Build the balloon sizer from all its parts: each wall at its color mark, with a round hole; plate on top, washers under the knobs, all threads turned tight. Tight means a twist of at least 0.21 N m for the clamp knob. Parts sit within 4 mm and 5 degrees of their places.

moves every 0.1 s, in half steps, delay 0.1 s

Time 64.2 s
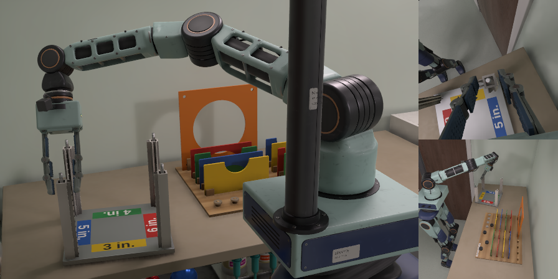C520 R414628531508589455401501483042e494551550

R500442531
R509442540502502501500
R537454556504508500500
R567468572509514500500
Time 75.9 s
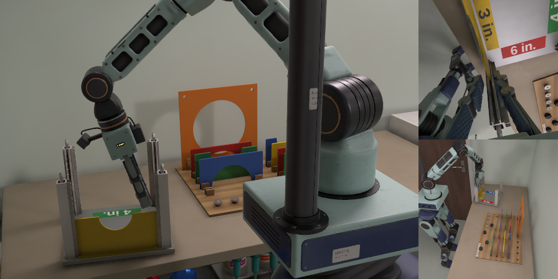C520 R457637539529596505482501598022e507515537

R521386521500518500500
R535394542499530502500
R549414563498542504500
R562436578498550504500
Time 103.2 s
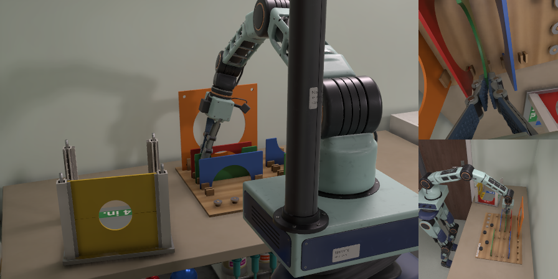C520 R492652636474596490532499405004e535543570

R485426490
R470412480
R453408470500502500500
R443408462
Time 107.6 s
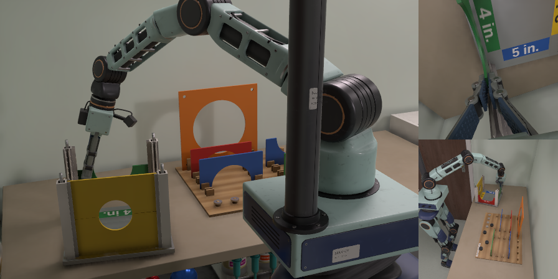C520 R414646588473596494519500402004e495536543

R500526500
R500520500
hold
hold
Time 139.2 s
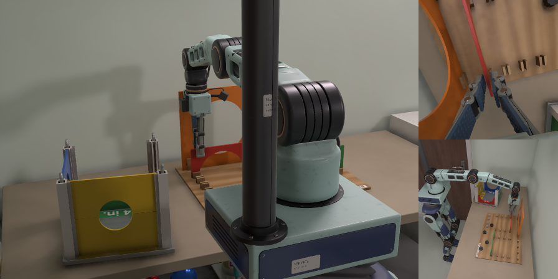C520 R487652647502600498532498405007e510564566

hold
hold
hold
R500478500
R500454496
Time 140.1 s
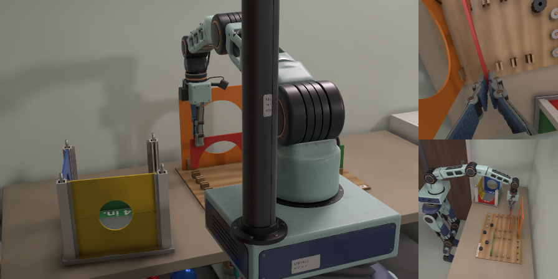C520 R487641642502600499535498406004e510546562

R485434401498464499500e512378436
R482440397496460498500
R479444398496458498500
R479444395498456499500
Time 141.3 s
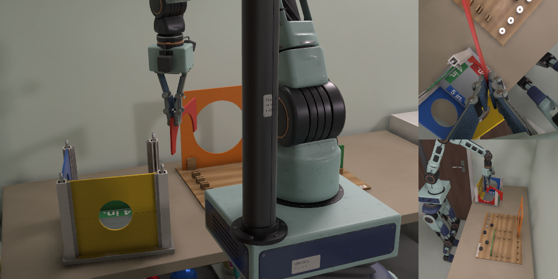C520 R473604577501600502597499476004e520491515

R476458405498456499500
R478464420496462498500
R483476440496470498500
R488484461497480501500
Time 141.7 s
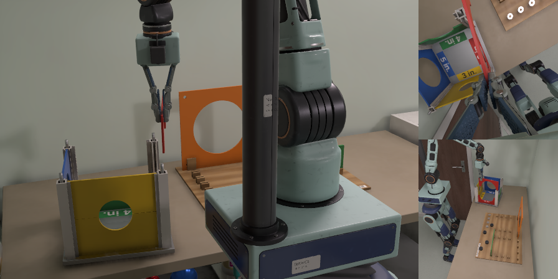C520 R468595557501600502600499509004e524485500

R495492479
hold
hold
hold
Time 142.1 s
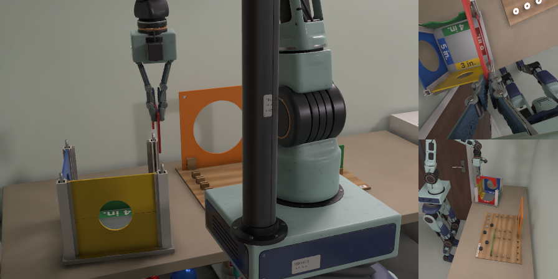C520 R466592551500600501598500518004e525484497

hold
R501522498504498500500
R502544496509498500500
R503548495509500500500
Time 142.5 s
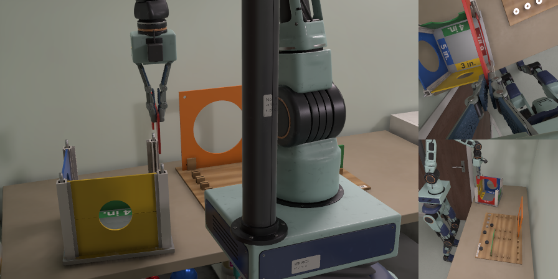C520 R466594551500600501598499518004e525484497

R501536494506500501500
R502524496
R500518496
R502518496
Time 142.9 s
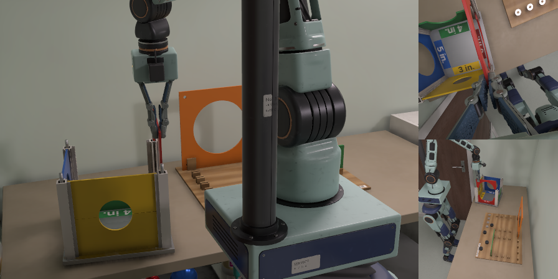C520 R467603550500600506598499519004e523485498

R501522498498500499500
R501534503494500499500
R498546508494500499500
R497558510494500499500
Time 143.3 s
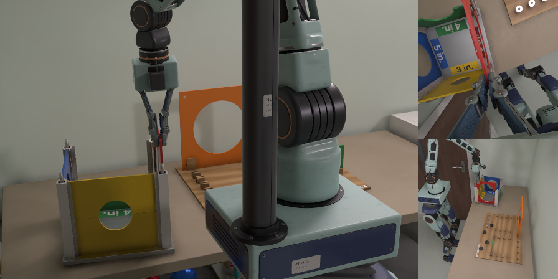C520 R467608550501600504598499519004e522486502

R497566505496500500500
R498560504
R499546502
R500532500
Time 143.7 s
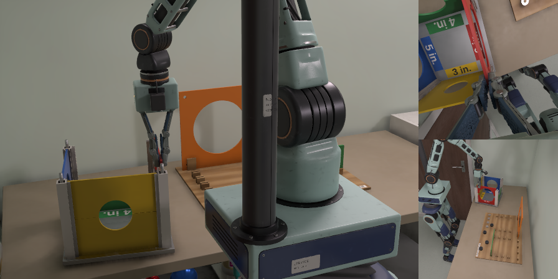C520 R467621551501600500598499519004e516490512

R500522500500500500500
R502512501
hold
R500502500
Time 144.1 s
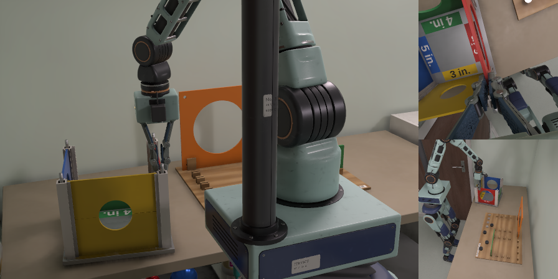C520 R467626551501600500598499519004e514492514

hold
R500502500500500500516
hold
hold
hold
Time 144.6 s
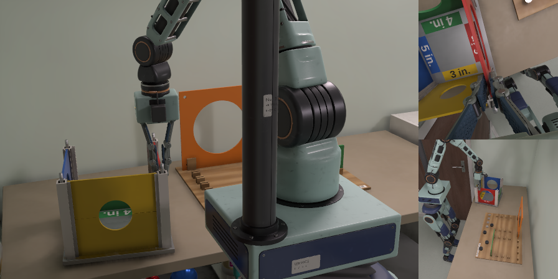C520 R467627551501600500598499519014e514492515

hold
hold
R500478500
R502454501
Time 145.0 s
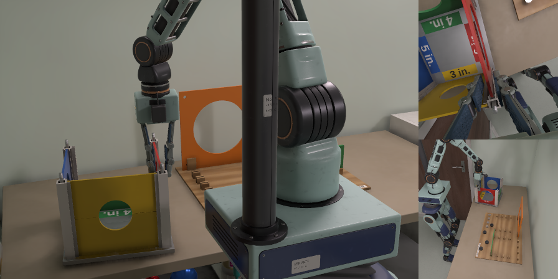C520 R467627551501600500598499519022e514492515

R505438503500502500500
R513436511500504500500
R535442533498510499500
R560454555496516498500
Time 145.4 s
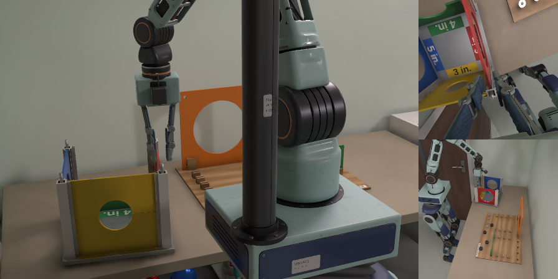C520 R468615552501600500599499517022e519488508

R576476572496524498500
R585496580495530497508e524508532
R587508581494534499500
R589516582496536500500
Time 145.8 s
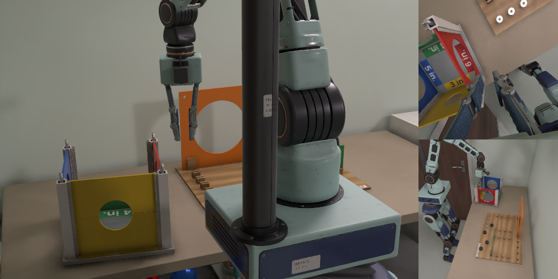C520 R483609566502600497600498500022e525488510

R586520579496536500500
R586524579496538500500
R584526578496540500500
R586528579495540502500
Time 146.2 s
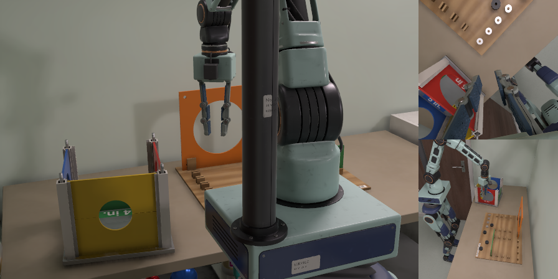C520 R502613584500600492596498473030e529493521

R583530580496540503500
R584532578496540503500
R584532578496542503500
R582532577496542503500
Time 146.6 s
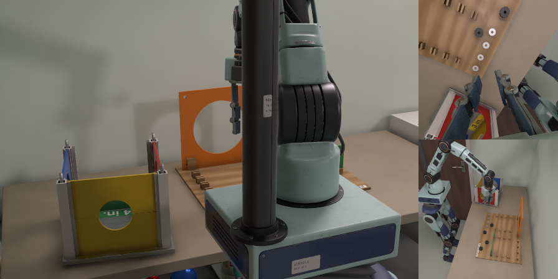C520 R521619601495599489583498445030e534501535

R581534579496542503500
R581536579498542504500
R582536577498542504500
R580534573497542505500
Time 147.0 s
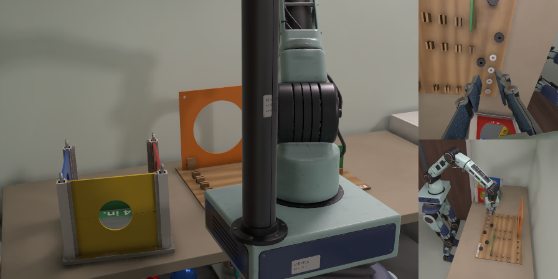C520 R539627618489599487562497421030e542515549

R572532565500538504500
R558528554501530503500
R539518538501520503500
R525512526502514501500
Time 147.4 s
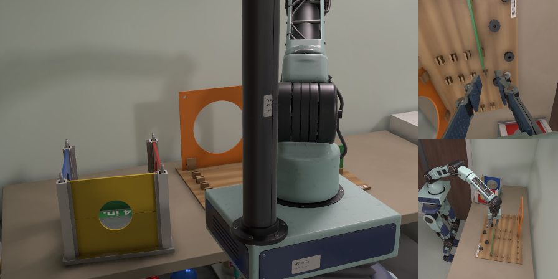C520 R554634632483598489538496408030e550532559

R512506513
R503502504
hold
hold
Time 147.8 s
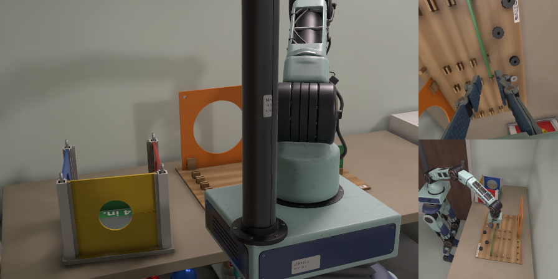C520 R558636635482598491532497405030e552536561

R499528497501500503500
R498556495503502504500
R501566494
R499556497502500501500
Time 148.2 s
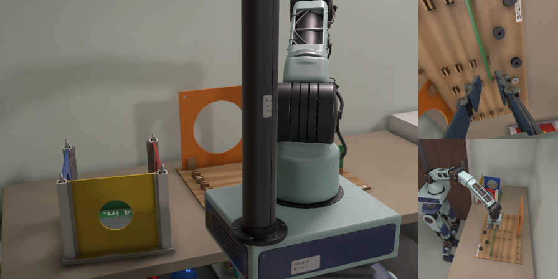C520 R557642634480598492532498405030e553538561

R498546499
R500534500
R500518500
hold
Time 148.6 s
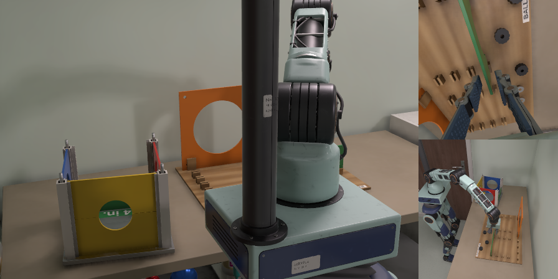C520 R557652634480598492532499405030e554543563

R500500500
R500500500500500500470
hold
hold
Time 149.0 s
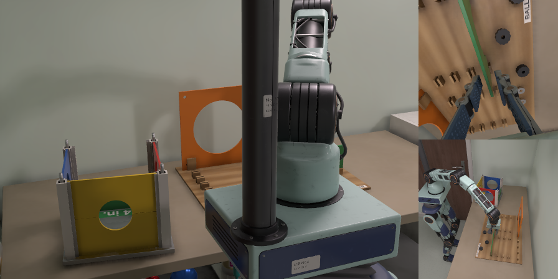C520 R557653634480598492532499405025e554543563

hold
hold
hold
hold
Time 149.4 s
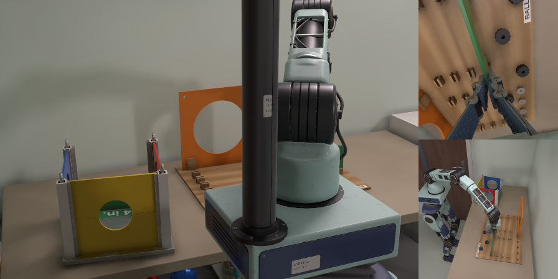C520 R557653634480598492532499405004e554543563

hold
R500476500
R498448499500498500500
R486420493500488500500
R468406488500476500500e487444476
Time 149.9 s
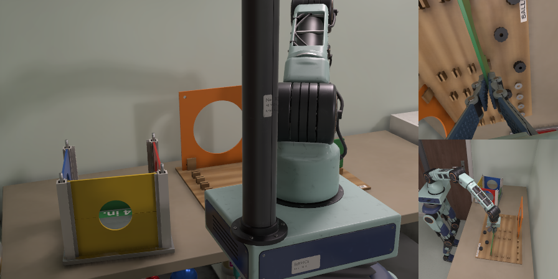C520 R557645634480598492533499406004e554540562

R447400480500462500500
R431406472500448500500
R421418470498438499500
R419428469498436499500
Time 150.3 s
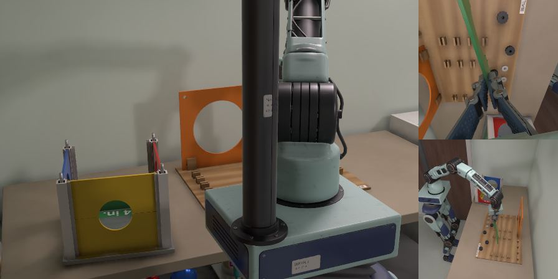C520 R545625629483598487561500421004e549527556

R419440470498436499500
R421446470500436500500
R419452470500434500500
R419456469498434499500
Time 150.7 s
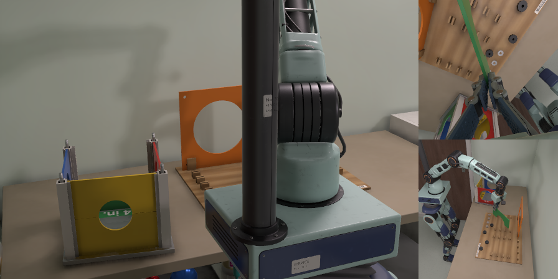C520 R527612623491598481591500459004e540519552

R419462470498436499500
R419464470499438502500
R419468469499436502500
R420470471500436500500
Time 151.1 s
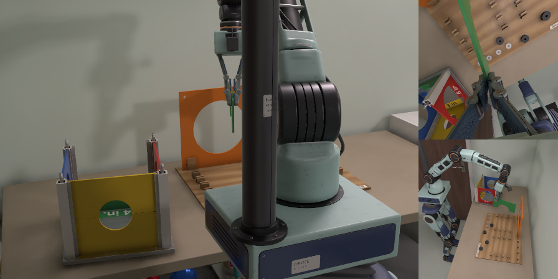C520 R510603616501598478600500507004e531515549

R419472470500436500500
R419476470500436500500
R419478470500436500500
R418480472500438500500
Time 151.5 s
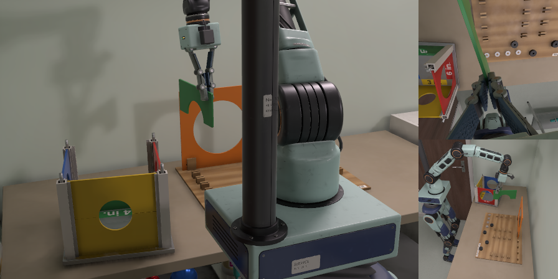C520 R492598610512597481585500553004e522512545

R418484472500438500500
R419486470500436500500
R417488470500436500500
R417490470500436500500
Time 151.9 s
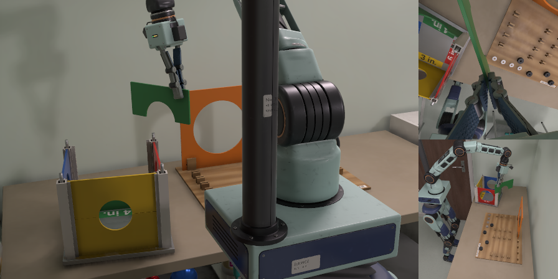C520 R474594604520597488550500587004e513512542

R419494470500436500500
R420494471502438501500e471504490
R428496475502446501500e475504492
R441498479501454503500
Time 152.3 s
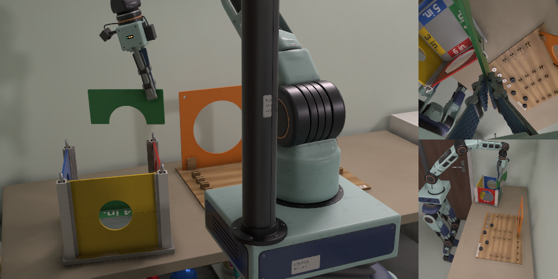C520 R456593598523597499505500600004e505513540

R456498485499466502500
R473498491500480500500
R487500496500490500500
hold
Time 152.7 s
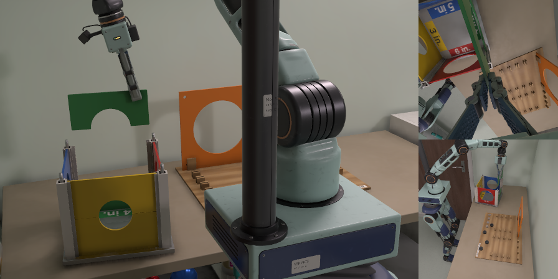C520 R448593595523597504483500599004e501514538

hold
hold
R500524500499500506500
R502546501497500510500
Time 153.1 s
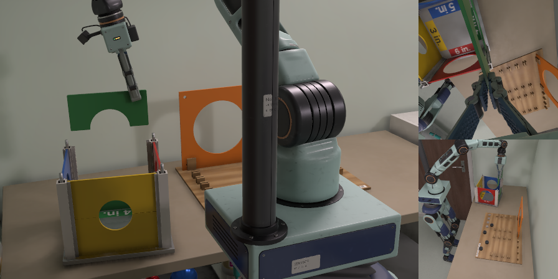C520 R448593595522597504482500598004e501514538

R504548502497500510500
R502538501
R504526500
R506520501499500502500
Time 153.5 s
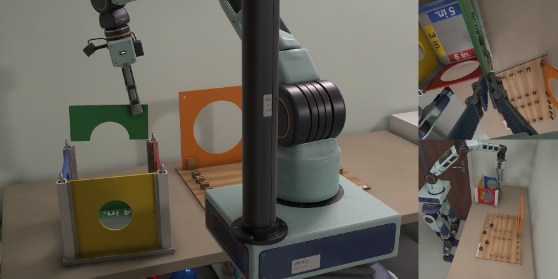C520 R448603595517598502482501598004e504514540

R504518502500500500500
R502522501
R496532500502500496500
R492544498501500494500
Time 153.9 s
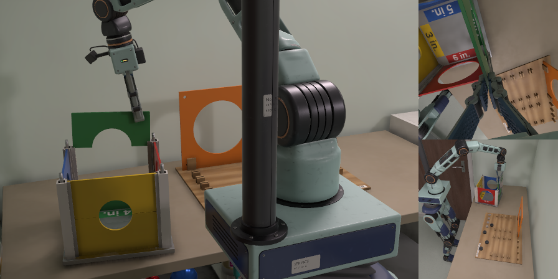C520 R449608595518598502482501598004e504514541

R490558497502500492500
R494568499
R496562498501500498500
R500546500
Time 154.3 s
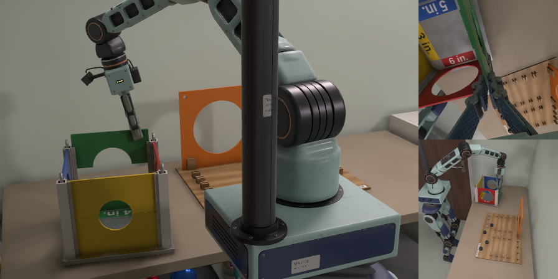C520 R448621594523597503482501598004e499520543

R500532500
R500524500
R500512500
hold
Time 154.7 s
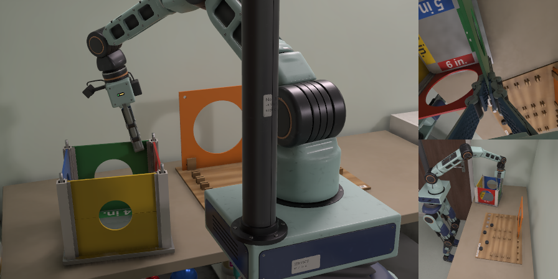C520 R448627595523597503482501598004e498523545

hold
R500500500500500500516
hold
hold
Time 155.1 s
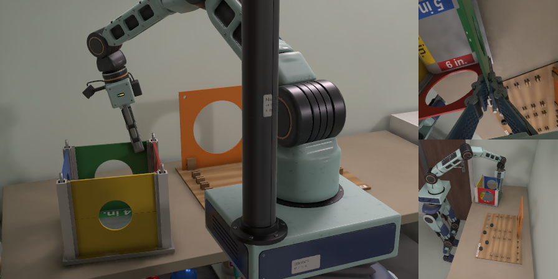C520 R448627594523597504482501598009e498523545

hold
hold
hold
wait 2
R500476500
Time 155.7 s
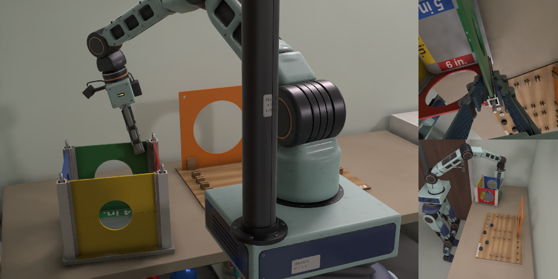C520 R448627594523597503482501598022e498523545

R502450501
R507428508500508500500
R517420520500518500500
R532422543500538500500
